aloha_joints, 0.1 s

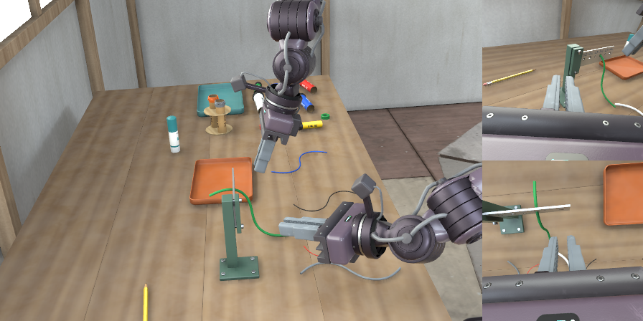R joints 84 49 -105 84 -63 -21 -22, 576 -326 148, 28 -19 -94, -55 -83 0, 13. L joints 51 -2 -66 23 -18 38 -148, 667 -126 140, 40 -90 -17, -92 -40 0, 7. Torso joints 844. Camera 1176 525 674, -49 -75 -44, -82 57 -6
[0.894, -0.038, -1.159, 0.403, -0.321, 0.659, -2.579, 0.06, 1.467, 0.850, -1.836, 1.470, -1.094, -0.359, -0.386, 0.12, 0.844]

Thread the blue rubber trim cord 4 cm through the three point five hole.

[0.893, -0.038, -1.158, 0.404, -0.321, 0.659, -2.579, 0.08, 1.453, 1.000, -1.847, 1.604, -1.066, -0.378, -0.425, 0.15, 0.844]
